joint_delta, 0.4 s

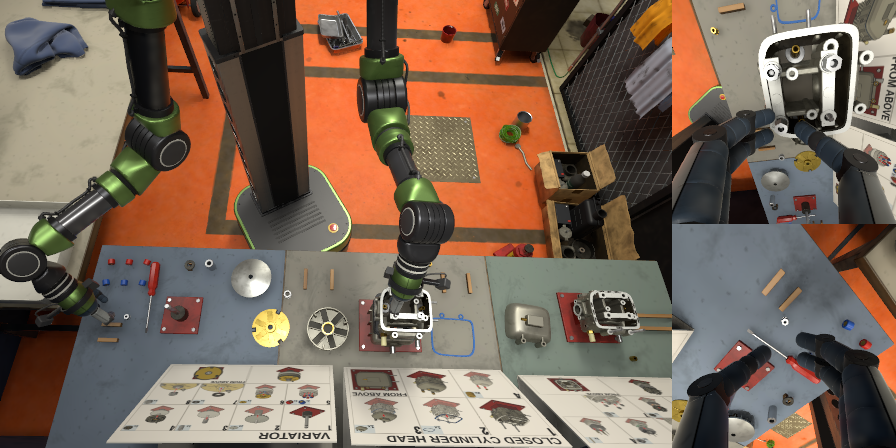R joints 67 11 82 40 -90 95, 324 -618 130, 0 0 -100, -94 -33 0, 25, tips 0 -22 145, 12 20 147, -12 20 147. L joints -20 26 81 16 -70 156, 638 -7 251, 0 0 -100, 73 -69 0, 20, tips 0 19 145, 12 -18 146, -12 -18 146. Torso joints 791. Base. Camera 740 -253 1080, -34 23 -91, 48 88 4

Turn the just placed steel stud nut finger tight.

R500500500500500500501t500500501i500500500m500500500 L499501500500499499490t500494500i500505500m500505500 B500500500
